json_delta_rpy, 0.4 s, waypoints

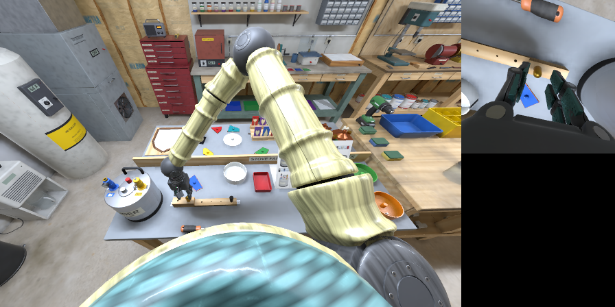R 553 66 139, 1 0 -100, 33 94 0, 41. Base. Head -20 48. Camera 124 -27 861, 63 -23 -74, -34 -94 0

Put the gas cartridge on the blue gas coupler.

{"arm": {"position": {"x": 9.0, "y": -2.0, "z": -65.9}, "rotation": {"roll": 0.1, "pitch": 0.0, "yaw": -0.1}}, "head": {"pan": 0.1, "tilt": -0.1}}
